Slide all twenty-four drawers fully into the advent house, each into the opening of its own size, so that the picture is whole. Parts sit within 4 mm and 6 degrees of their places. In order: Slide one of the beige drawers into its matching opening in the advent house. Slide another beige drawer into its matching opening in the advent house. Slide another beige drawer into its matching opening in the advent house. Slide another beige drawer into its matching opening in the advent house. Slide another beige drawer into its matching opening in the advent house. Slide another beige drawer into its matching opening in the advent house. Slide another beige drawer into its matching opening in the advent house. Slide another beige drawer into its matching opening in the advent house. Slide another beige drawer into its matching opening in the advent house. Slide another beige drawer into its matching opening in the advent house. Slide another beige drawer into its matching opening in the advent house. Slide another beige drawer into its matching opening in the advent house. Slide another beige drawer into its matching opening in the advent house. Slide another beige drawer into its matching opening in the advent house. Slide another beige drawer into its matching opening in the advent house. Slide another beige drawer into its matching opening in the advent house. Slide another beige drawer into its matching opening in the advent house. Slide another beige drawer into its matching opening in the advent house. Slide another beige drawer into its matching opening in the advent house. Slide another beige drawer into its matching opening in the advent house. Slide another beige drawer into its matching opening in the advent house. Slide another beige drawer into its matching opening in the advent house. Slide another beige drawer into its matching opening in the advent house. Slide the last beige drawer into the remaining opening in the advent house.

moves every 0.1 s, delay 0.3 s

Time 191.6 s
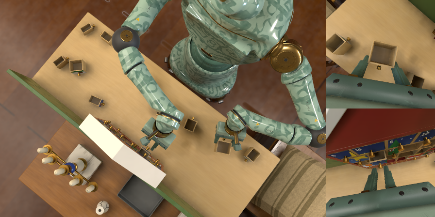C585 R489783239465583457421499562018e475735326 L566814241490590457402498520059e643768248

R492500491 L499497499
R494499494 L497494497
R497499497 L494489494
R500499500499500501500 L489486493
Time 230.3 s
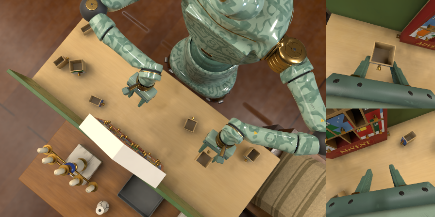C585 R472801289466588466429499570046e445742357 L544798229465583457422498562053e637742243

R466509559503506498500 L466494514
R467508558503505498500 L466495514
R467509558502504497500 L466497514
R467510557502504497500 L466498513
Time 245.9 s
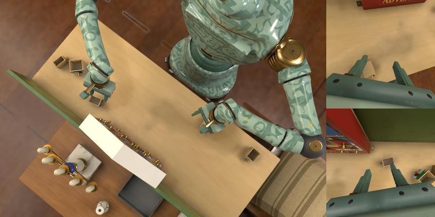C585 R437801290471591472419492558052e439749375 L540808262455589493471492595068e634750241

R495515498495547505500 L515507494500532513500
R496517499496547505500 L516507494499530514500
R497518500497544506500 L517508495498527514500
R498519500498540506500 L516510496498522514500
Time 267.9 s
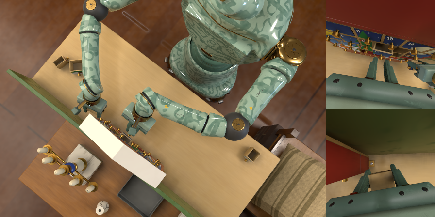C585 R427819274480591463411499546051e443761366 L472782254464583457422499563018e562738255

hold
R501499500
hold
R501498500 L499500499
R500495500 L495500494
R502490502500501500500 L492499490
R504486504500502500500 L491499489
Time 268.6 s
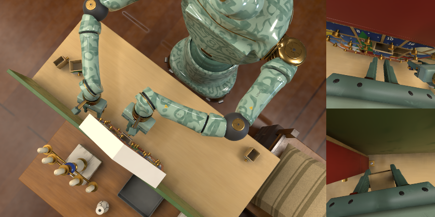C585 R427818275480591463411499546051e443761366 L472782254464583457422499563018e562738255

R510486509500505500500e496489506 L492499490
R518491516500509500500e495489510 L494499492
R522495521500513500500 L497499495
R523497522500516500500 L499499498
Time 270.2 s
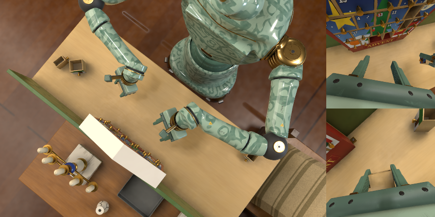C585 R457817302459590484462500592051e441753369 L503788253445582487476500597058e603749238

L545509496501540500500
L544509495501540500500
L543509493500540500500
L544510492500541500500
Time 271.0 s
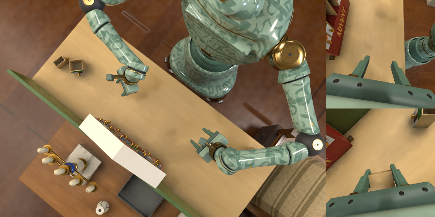C585 R457819302459590484463499593051e441754369 L542797248467583545582501558058e631757241

L546513481500539499500
L546514478500538499500
L547515476500537499500
L550517474499536499500e502493500
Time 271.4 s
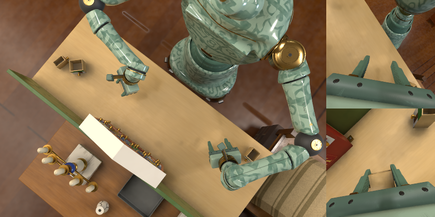C585 R457818302459590484463499593051e441754369 L562803240498583556600501502058e630758241

L551518473499532499500e507491501
L550517473500527499500e510493502
L540517479500520499500e509497502
L524517488500512500500e506500502
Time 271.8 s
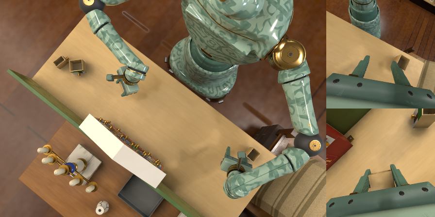C585 R457818302459590484463499593051e441754369 L581809231524583550590501456058e630757241

L511513495e502501501
L504505498
hold
hold
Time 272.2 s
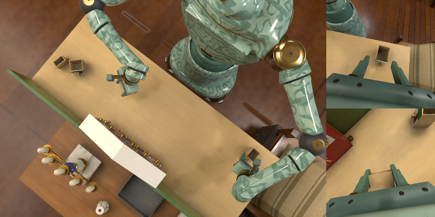C585 R457818302459590484463499593051e441754369 L595817223535583543576501435058e633755242

hold
R500506500500500499500 L501503501500501499500
R500512500 L501506502500502499500
R500518500 L502509502
R501522501 L502512502500501500500
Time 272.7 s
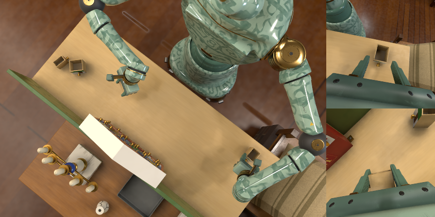C585 R457818302459590484463499593051e441754369 L595818222536583542576500435058e633755242

R501522501500500499500 L502513502
R500520500 L502512503
R501515500 L502509502
R501510501 L501506501
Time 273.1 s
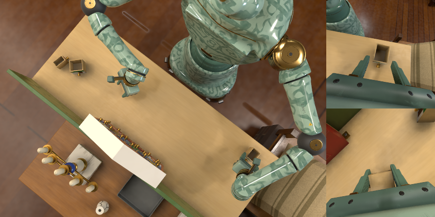C585 R457826302460590485463499593051e442758368 L596822223537583542575500434058e633758242

R500505500 L500503501
R500502500 L501502501
hold
hold
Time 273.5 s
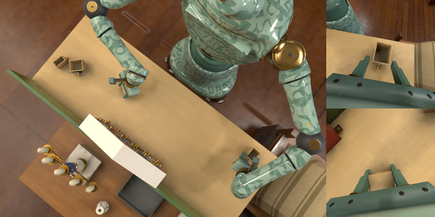C585 R457833302460591485463500593051e443763368 L596826224537583542575500433058e633760242

R500500501500500500512 L500499500500500500460
L500499500500500500460
L500499501500500500460
L500499501500500500490
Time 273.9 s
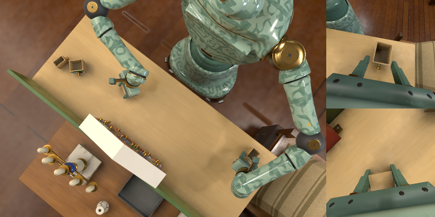C585 R457834302460590485463500593051e443763368 L597827224537583542575500433058e633760242

L500499500500500500490
R500497500 L500497500500500500490
R500494500 L500493501
R501487501 L500487501
R501480501 L500481501
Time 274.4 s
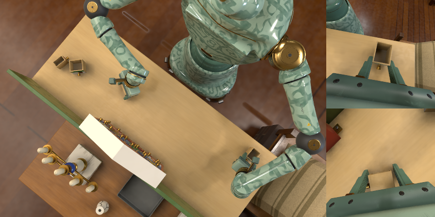C585 R457834302460590485463500593063e443763368 L596827224537583542575500433041e633760242

R500475500 L501476500
R500473500 L501475500
R500475501 L500478501
R500481501 L499484501e500486499
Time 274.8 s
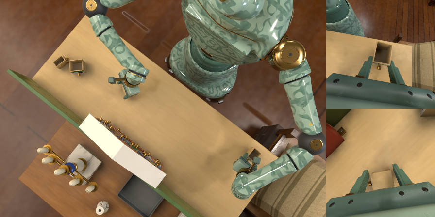C585 R457829302460590484463500593063e442760368 L596822224537583542575500433041e634757242

R500490500 L500491501
R500497500
hold
L500499500
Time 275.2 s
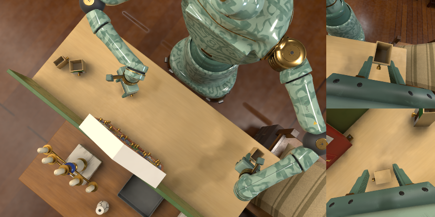C585 R457818302460590484463500593063e441754369 L596812224537583541575500433041e635751242

R500499501500500500505 L500498500
R500497501 L498491501
R500494500 L494484505500497500500e498486499
R501490501501500497500 L476486517500488501500e494485498
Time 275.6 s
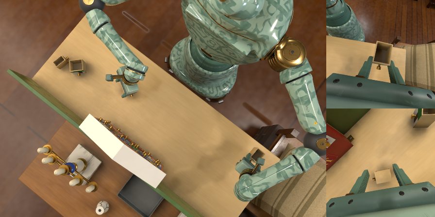C585 R457818302460590485463500593063e441754369 L596811224538583542575500433041e635751242

R502488501503500493500 L457491528500479501500
R500491501506500488500 L448494532501471500500
R500493500507500483500 L447495532501466500500
R500496500508500479500 L449497531500462501500
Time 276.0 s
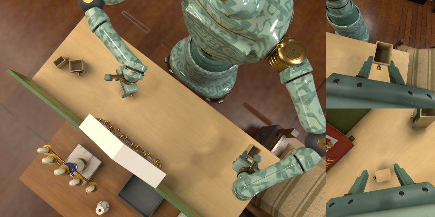C585 R458814302463592486463500593068e441752369 L589806229532583546582500443041e634746241

R500498500509500478500 L450498529500460501500
R500501500509499478500 L451498524500459501500
R501503500508499478500 L452499521500458501500
R502504501508500478500 L453499519500457501500
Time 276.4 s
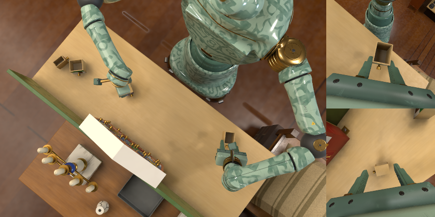C585 R457812302490599497463499593068e440750371 L566805243504583556600500492041e631746240

R502504501509501478500 L452499518500456501500
R502504501509500479500 L453499515500456501500
R502505501508500480500 L455500512500457501500e490492497
R502505501506500484500 L457500510500459501500
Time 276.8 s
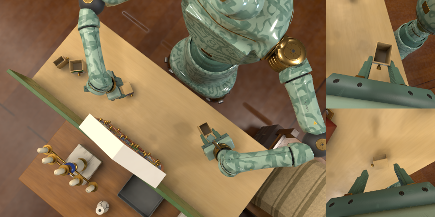C585 R458814302528595512463499593068e442754366 L543804253466583544580500560041e633748241

R501505501504500489500 L461500508500463501500
R501506501503500493500 L462500507499464501500
R501506501 L462500506499465501500
R501504501 L460500506500465501500e449501498
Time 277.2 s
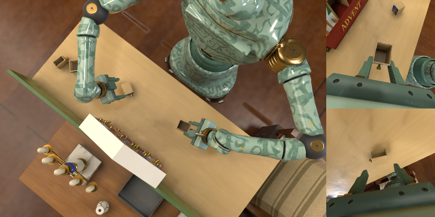C585 R458816302551584520463500593068e445758360 L524805257447583517531500595041e624743239

R500502501500500500500 L456501506500462501500
L452502505500460501500
L448502506499461501500
R500500501 L446502506499465501500
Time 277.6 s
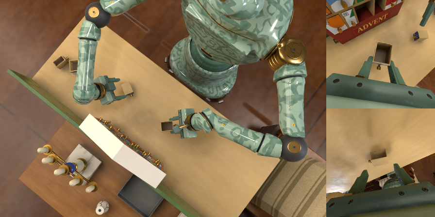C585 R458818302553582521463500593068e446759359 L507806260446583488477499597041e602742238

L446502502499470501500
L452501496500477501500
L467500489500487501500
L483499487500495501500
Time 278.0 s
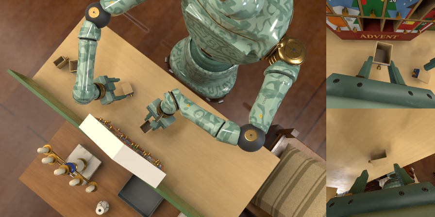C585 R458819302553582522463500593068e445759359 L483808262460583462431499572041e568742250

L494499492
hold
L500500500499500500500
hold
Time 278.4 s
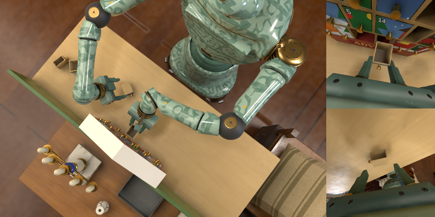C585 R458818302553582522463500593068e445759359 L474808258464583458422499563041e560744256

R501501500 L500499499
R502504501 L498499497
R503509501 L496499495
R503515501 L494499493
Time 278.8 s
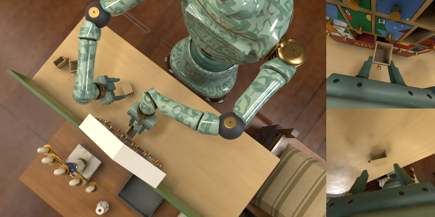C585 R458819302553582521463500593068e445759359 L474808258464583457422499563041e560744256

R504519501 L493499491
R505520502 L492500490
R504518502 L491500488
R502513501 L492500489
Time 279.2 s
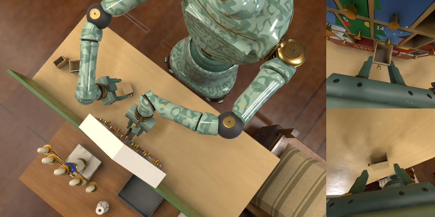C585 R460824303553582522462500593068e446761359 L471808255464583457422499563041e559745257

R502508501 L494500492
R502505500 L496500495
R501503500 L498500497
hold
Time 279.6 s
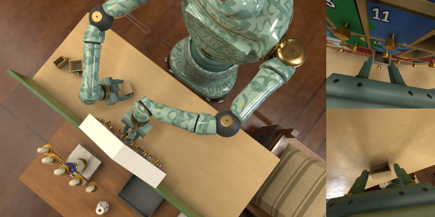C585 R461831303553582522462500593068e447766359 L467808250464583457422499563041e557747258

hold
R500499500500500500460 L500499500500500500510
R500499500500500500460 L500499500500500500507
R501499500500500500460
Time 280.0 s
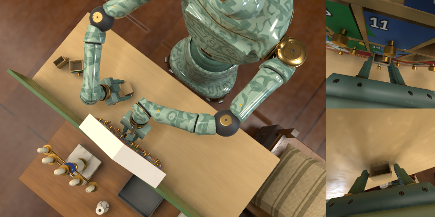C585 R461832303553582522462500593068e447767359 L467808249464583457422499563041e557747259

R501499501500500500490
R500498501500500500490 L502499502
R500496500500500500490 L505500505
R500492500 L507499509
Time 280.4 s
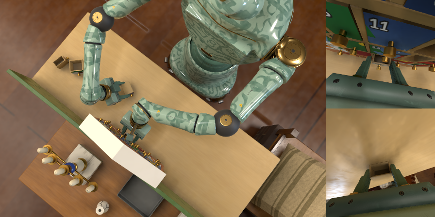C585 R461832303553582522462500593051e448767358 L467808249464583457422499563048e557747259

R501485501 L509499511e503493497
R501479501 L509499511
R500475501 L506500507
R500475500 L502500503500500500470
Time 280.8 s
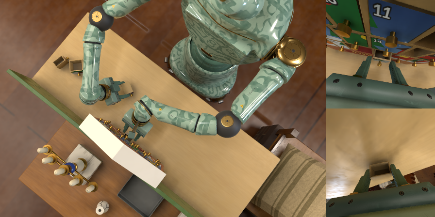C585 R461830303553582522463500593051e447766359 L469808252464583457422499563048e558747258

R501479500 L501500502
R500485501 L501499502
R500492501
hold
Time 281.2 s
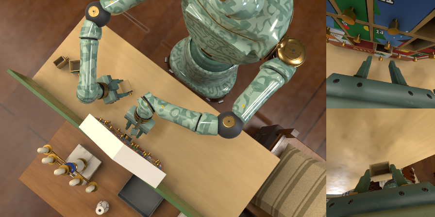C585 R461819303553582522463500593051e445759361 L471808254464583457422499563018e559745257

hold
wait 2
R501495500 L498500496
R500490500499499501500 L494500491
R499489501497495505500 L491499489
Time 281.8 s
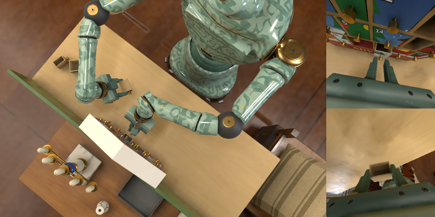C585 R461817303553582522463500593051e445758361 L471808255464583457422499563018e559745257

R498490501495489509500 L491499490
R499492500493484514500 L494499491
R499495499490481517500 L496500493
R499497498488479517500 L498499497
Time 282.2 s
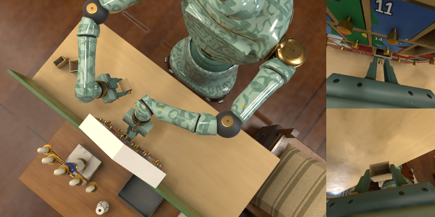C585 R461813303547585522457501591051e444755362 L468808251464583457422499563018e557747258

R500497497486478516500 L500499501
R501498496484478515500 L505499507
R501498496483479514500 L514498514500500500540
R502498495483479512500 L530491514499503500540
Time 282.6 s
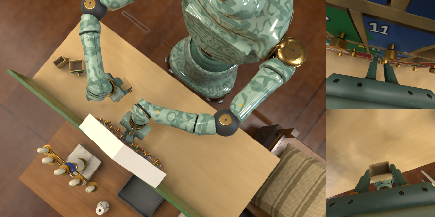C585 R460811303522596519436500576051e443753364 L466808249464583457422499563018e557747259

R503499494482478510500 L545484509498506501540e539478472
R504500493480479509500 L554477498498510502540
R504500493479479508500 L557472488498514502538
R504499494479479506500 L556471484497517502500
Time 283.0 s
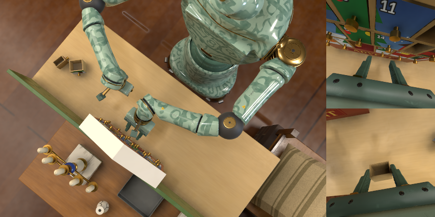C585 R460811300497600493412500547051e440758373 L475805253462582457424499565060e566742251

R505500494479479504500 L556472482497519503500
R506500494478478502500 L557473483498520504500
R507500494478478501500 L558474483498520504500
R508501495479479499500 L558476483498519504500
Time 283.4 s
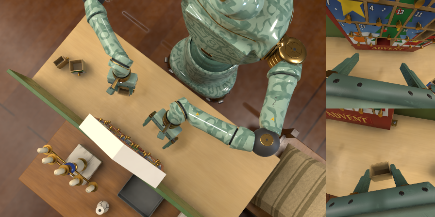C585 R462811298493593465402500519051e440764383 L497795249451579462438499578110e590737241

R508501496480479497500 L557477483498518504500
R506501497482481496500 L557478483499515504500
R504502498485485496500 L554480484499512503500
R502504499490491497500 L541485488500508502500
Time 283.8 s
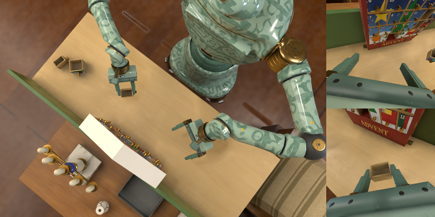C585 R466811295509577437401499486051e441771398 L522784240437574476464499593110e629738240

R500506499495496498500 L526490493500504501500
L512495496
L504498499500501500500
hold
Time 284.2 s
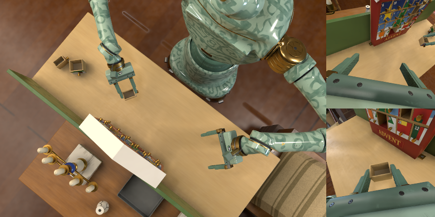C585 R468813294528561426407499464051e443773405 L544775234430570487481499598110e655742252

hold
R501506500
R501513500
R501519500499500500500
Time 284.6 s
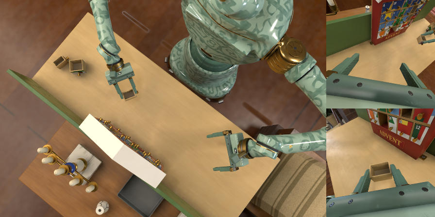C585 R468814294529560426407499463051e443773405 L547774232430570488483500599110e658743254

R500522500
R500523500e502507498
R500521500
R501515500
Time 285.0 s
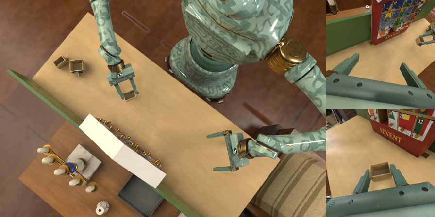C585 R468819293529560425407499463051e444776405 L547774232430570488483500599110e658743254

R500510500
R500505500
R500502501500500500512
R500501501
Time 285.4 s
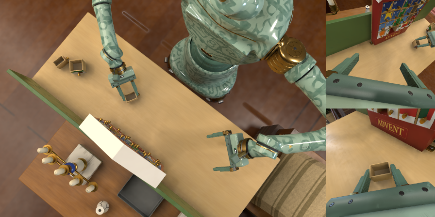C585 R468828293530559425407499463051e446779404 L547774232430570488483500599110e658743254

hold
hold
hold
hold
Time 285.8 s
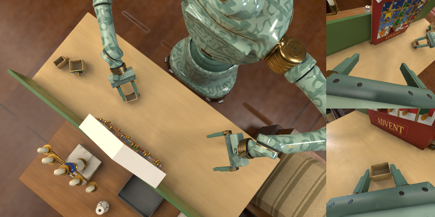C585 R468829293530559425407499463052e446780404 L547774232430570488483500599110e658743254

hold
R500497500
R500494500
R500489501
R500484501
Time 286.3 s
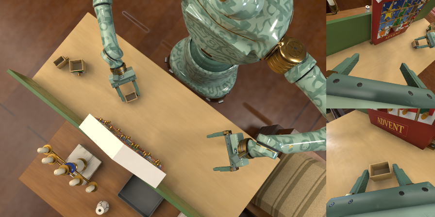C585 R468829293530559425407499463063e446780404 L547774232430570488483500599110e658743254

R501478500
R501475500
R501479500
R500484501
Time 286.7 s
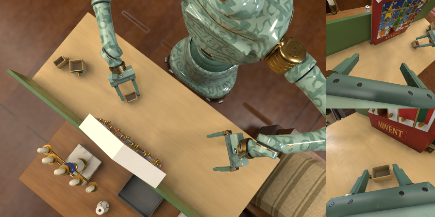C585 R468824293529559425407499463063e445778404 L547774232430570488483500599110e658743254

R500491500
hold
hold
hold
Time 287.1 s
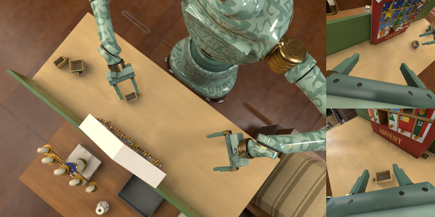C585 R468815293529560425407499463063e443774405 L547774232430570488483500599110e658743254

R500492501501501500489
R500485501502504500500
R503487501506512499500
R505492500511521498500e501506490
R506496500513527498500e502513482
